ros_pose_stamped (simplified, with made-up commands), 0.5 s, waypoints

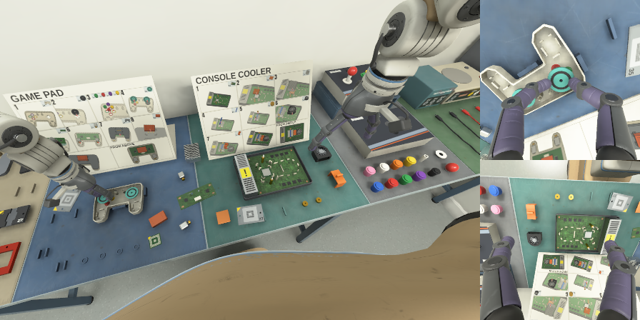R 307 -326 270, 0 0 -100, 0 100 0, 126, tips 0 -74 146, 0 74 147. L 432 352 46, 0 0 -100, 50 87 0, 24, tips 0 20 146, 0 -20 147. Base. Camera 85 -18 627, 53 -14 -84, -25 -97 0
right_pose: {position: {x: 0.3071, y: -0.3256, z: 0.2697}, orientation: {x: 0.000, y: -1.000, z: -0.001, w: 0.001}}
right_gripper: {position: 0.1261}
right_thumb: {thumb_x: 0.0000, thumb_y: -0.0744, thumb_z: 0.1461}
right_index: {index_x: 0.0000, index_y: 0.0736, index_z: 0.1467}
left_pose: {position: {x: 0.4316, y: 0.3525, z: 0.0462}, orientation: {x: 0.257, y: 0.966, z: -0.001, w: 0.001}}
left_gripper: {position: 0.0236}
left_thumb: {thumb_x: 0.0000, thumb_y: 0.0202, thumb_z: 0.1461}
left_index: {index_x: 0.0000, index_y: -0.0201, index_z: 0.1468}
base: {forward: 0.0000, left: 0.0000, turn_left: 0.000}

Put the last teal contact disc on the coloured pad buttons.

right_pose: {position: {x: 0.3071, y: -0.3256, z: 0.2697}, orientation: {x: 0.000, y: -1.000, z: 0.000, w: 0.001}}
left_pose: {position: {x: 0.4315, y: 0.3526, z: 0.0370}, orientation: {x: 0.257, y: 0.966, z: -0.001, w: 0.001}}
left_gripper: {position: 0.0090}
left_thumb: {thumb_x: 0.0000, thumb_y: 0.0120, thumb_z: 0.1433}
left_index: {index_x: 0.0000, index_y: -0.0062, index_z: 0.1418}
base: {forward: 0.0000, left: 0.0001, turn_left: 0.000}
